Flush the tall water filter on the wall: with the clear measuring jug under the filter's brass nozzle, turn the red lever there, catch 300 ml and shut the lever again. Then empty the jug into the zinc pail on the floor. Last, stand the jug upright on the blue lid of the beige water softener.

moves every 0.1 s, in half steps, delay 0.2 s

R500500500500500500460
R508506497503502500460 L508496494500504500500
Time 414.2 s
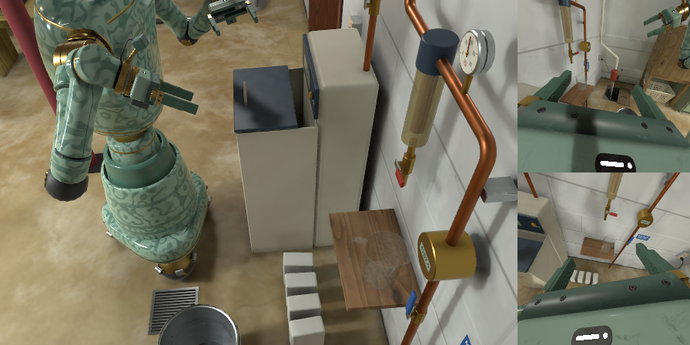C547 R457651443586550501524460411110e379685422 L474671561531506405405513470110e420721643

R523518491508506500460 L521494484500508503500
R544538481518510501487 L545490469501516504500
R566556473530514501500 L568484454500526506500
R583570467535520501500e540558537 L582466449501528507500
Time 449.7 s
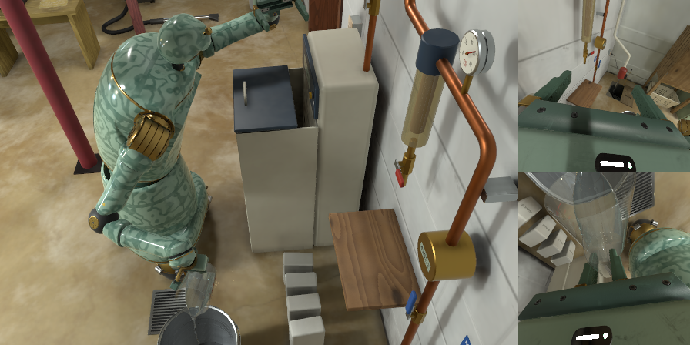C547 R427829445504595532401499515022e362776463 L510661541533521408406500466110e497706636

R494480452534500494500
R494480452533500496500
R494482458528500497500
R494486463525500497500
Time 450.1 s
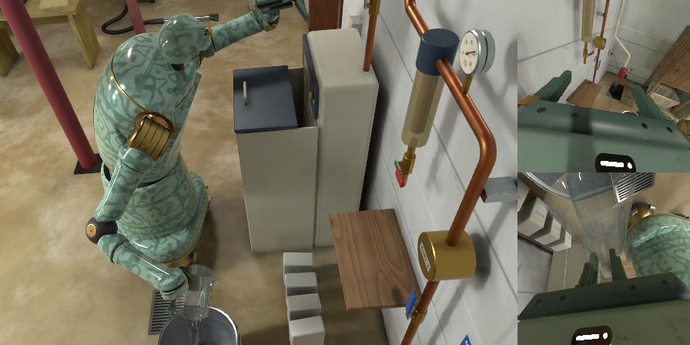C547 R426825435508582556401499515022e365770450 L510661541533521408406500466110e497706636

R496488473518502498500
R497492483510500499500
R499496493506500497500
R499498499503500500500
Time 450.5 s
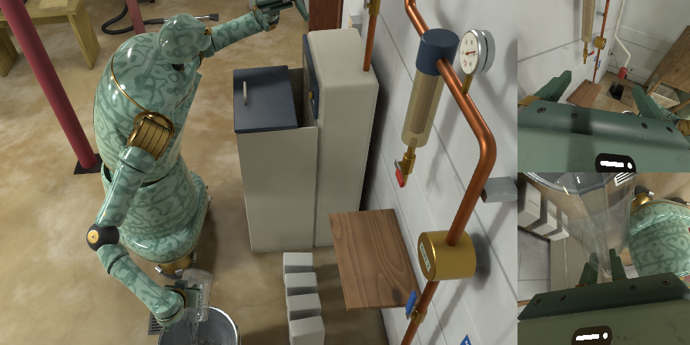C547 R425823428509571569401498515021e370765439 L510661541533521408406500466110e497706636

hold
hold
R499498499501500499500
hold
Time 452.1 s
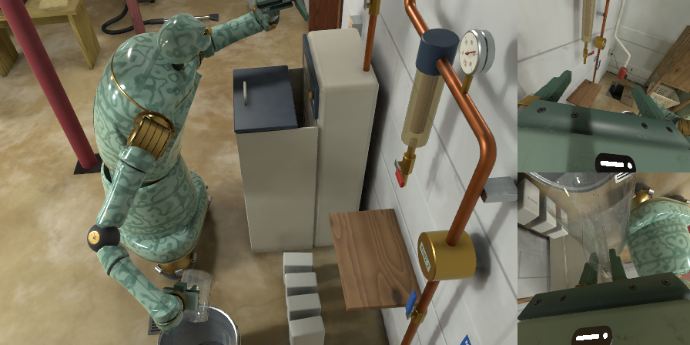C547 R425823428510570571401499515021e371764438 L510661541533521408406500466110e497706636

hold
hold
hold
hold
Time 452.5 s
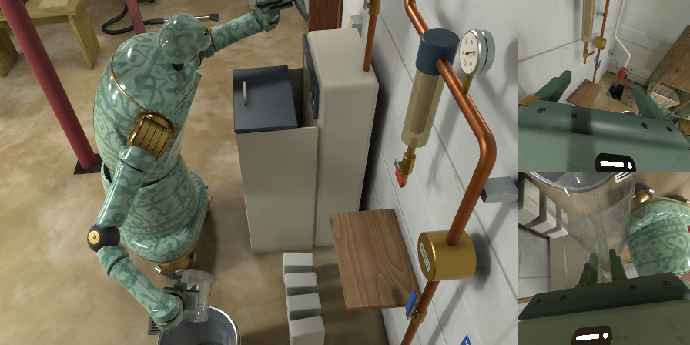C547 R425823428510570571401499515021e371764438 L510661541533521408406500466110e497706636

hold
hold
hold
hold
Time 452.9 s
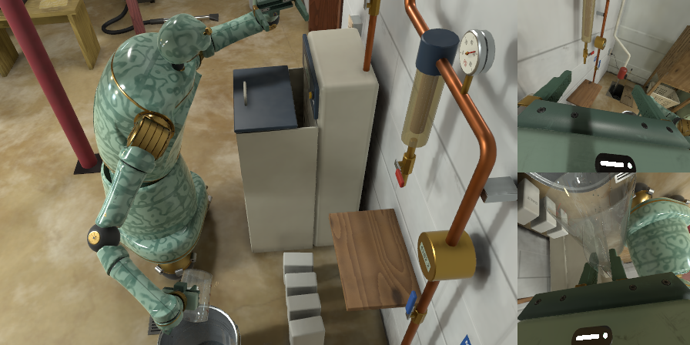C547 R425823428510570571401499515021e371764438 L510661541533521408406500466110e497706636

hold
hold
hold
hold
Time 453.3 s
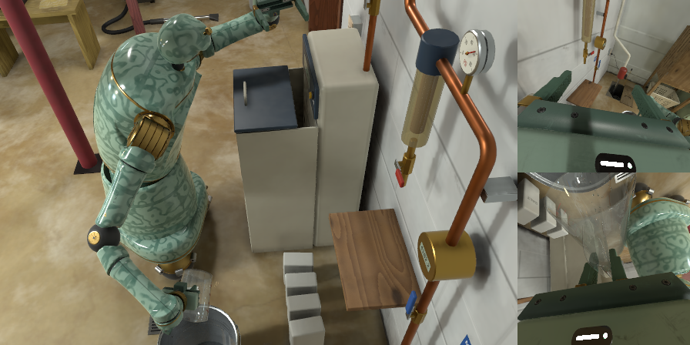C547 R425823428510570571401499515021e371764438 L510661541533521408406500466110e497706636

hold
hold
hold
hold
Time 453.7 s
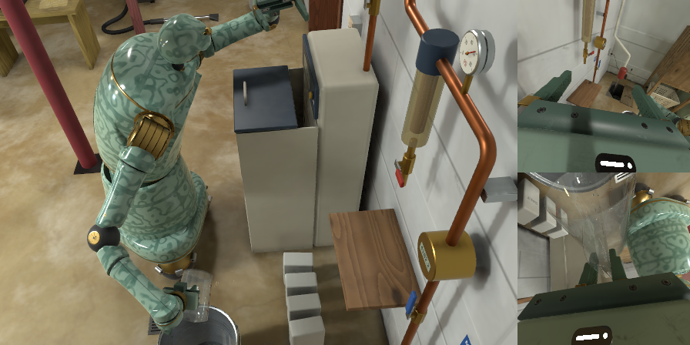C547 R425823428510570571401499515021e371764438 L510661541533521408406500466110e497706636

hold
hold
hold
hold
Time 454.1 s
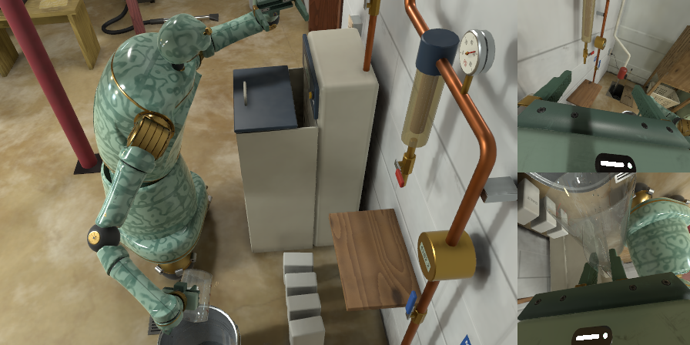C547 R425823428510570571401499515021e371764438 L510661541533521408406500466110e497706636

hold
hold
hold
hold
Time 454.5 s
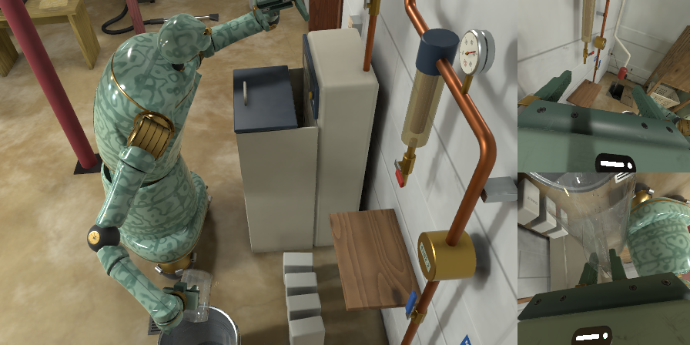C547 R425823428510570571401499515021e371764438 L510661541533521408406500466110e497706636

hold
hold
hold
hold
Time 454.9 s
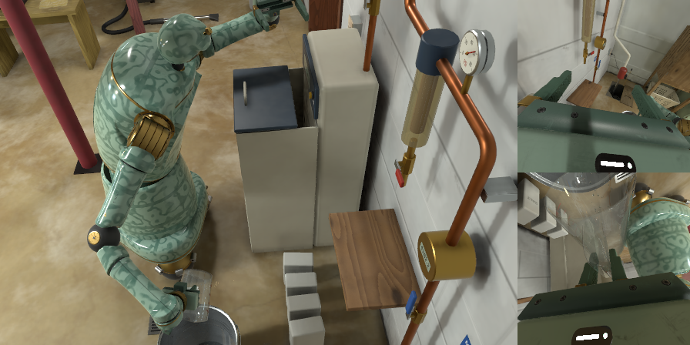C547 R425823428510570571401499515021e371764438 L510661541533521408406500466110e497706636

hold
hold
hold
hold
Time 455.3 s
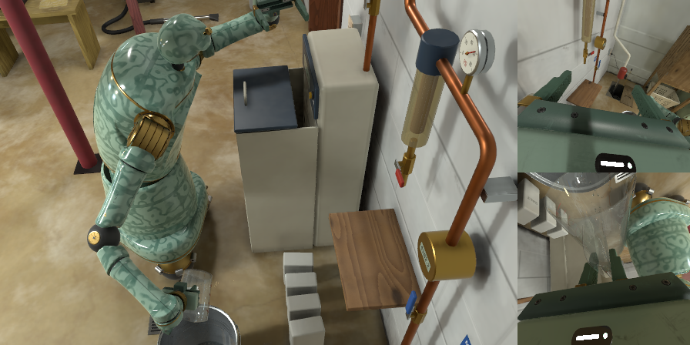C547 R425823428510570571401499515021e371764438 L510661541533521408406500466110e497706636

hold
hold
hold
hold
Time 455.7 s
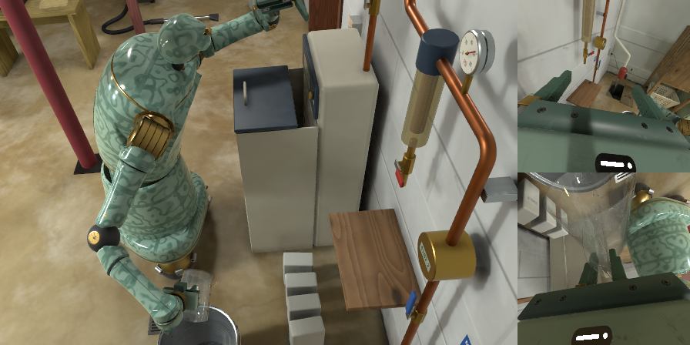C547 R425823428510570571401499515021e371764438 L510661541533521408406500466110e497706636

hold
hold
hold
hold
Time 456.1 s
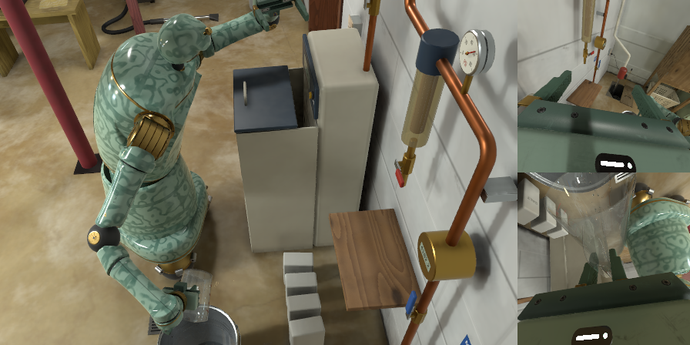C547 R425823428510570571401499515021e371764438 L510661541533521408406500466110e497706636

hold
hold
R501500510496500501500
R504502521486500503500
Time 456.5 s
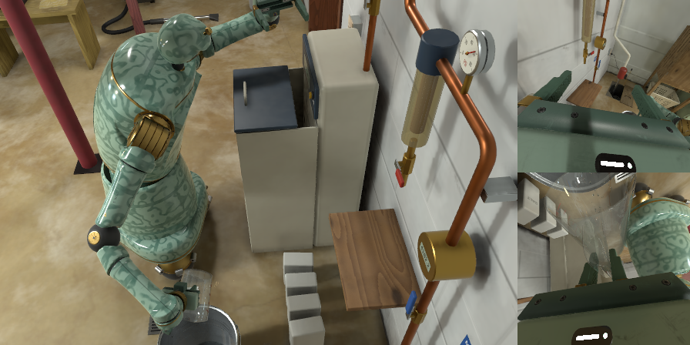C547 R425823428510570571401499515021e371764438 L510661541533521408406500466110e497706636

R506504537475500503500e472522545
R510506549465500504500e468530561
R513506564456500507500e466532571
R517504571449500506500e469530574
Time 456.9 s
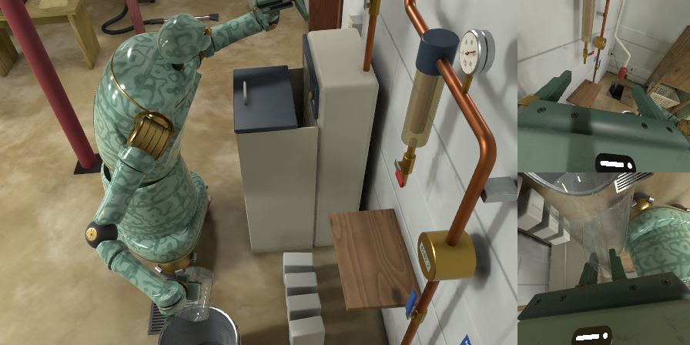C547 R426824433508579560401499515021e368767443 L510661541533521408406500466110e497706636

R530496566445494502500e483528562
R546484556448486499500e504526538
R571464531456472490500e534520494
R591450508465458485500e558514456
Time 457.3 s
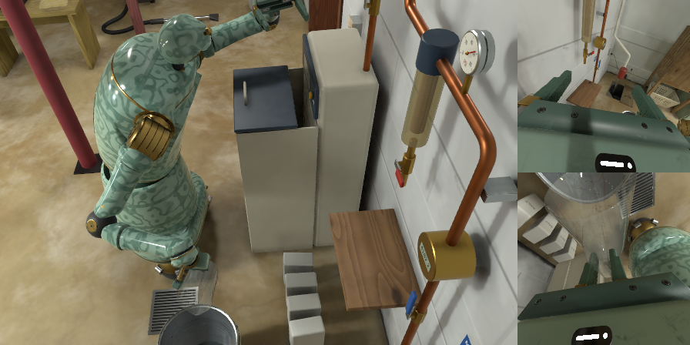C547 R431824447504597525401501512021e362773458 L510661541533521408406500466110e497706636

R599444494470450482500e573508437
R603442490472450483500e582506437
R603440490472450483500e589504444
R603438490470450482500e589502453
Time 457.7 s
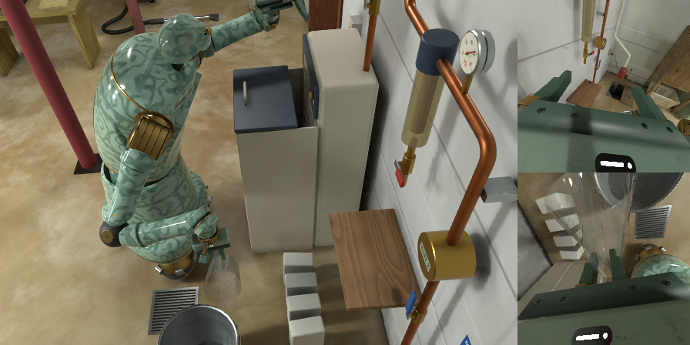C547 R451814449511599501403511480021e373777451 L511661541533521408406500466110e497706636

R605438491472450480500e588500463
R603438492472450480500e588498474
R603438492470450482500e585498483
R605438494470448482500e583498490
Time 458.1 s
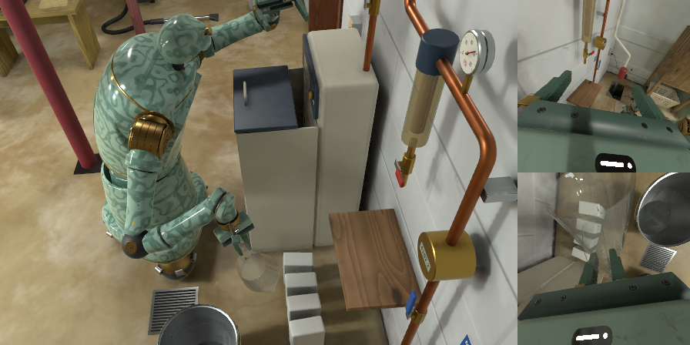C547 R476800447528595485421514440021e397777439 L510661541534521408406500466110e497706636

R600434498473448482500e575494493
R591430505474448480500e565490494
R575420515479446479500e552484490
R558412527484446479500e542480486
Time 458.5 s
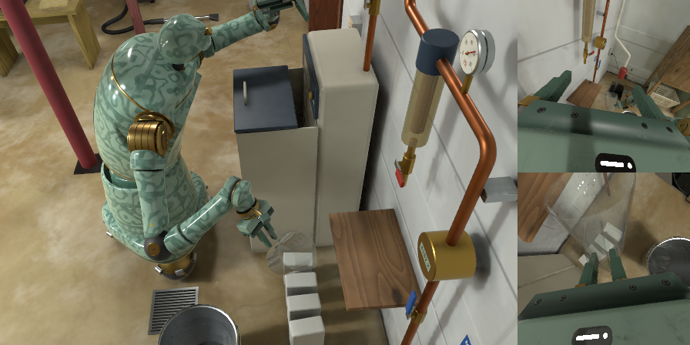C547 R495788446544588481447507415021e410776437 L511661541534521408406500466110e497706636

R537400542490444479500e532474481
R519390552494442477500e528468477
R499384564500442477500e524460473
R488382569504442479500e527454470
